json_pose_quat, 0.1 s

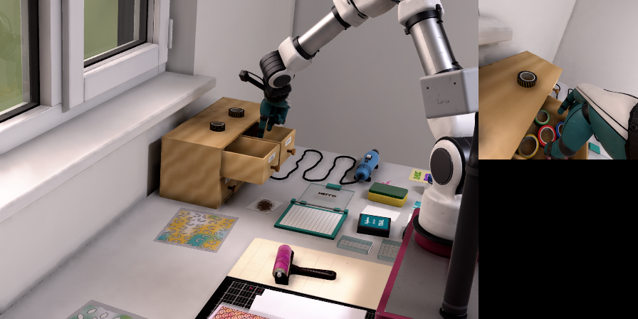R 802 -436 157, 18 -1 -98, -2 -100 0, 39, tips 15 10 124, 15 84 126, 6 44 74, -10 40 66. Camera 240 1503 831, 29 -89 -35, -94 -33 7
{"arm": {"position": [0.802, -0.436, 0.157], "rotation": [0.002, 0.996, -0.009, 0.089], "gripper": 0.039, "thumb": [0.015, 0.010, 0.124], "index": [0.015, 0.084, 0.126], "middle": [0.006, 0.044, 0.074], "ring": [-0.010, 0.040, 0.066]}}

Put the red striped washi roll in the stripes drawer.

{"arm": {"position": [0.795, -0.436, 0.204], "gripper": 0.047, "thumb": [0.015, 0.004, 0.124], "index": [0.015, 0.089, 0.126], "ring": [-0.010, 0.041, 0.065]}}
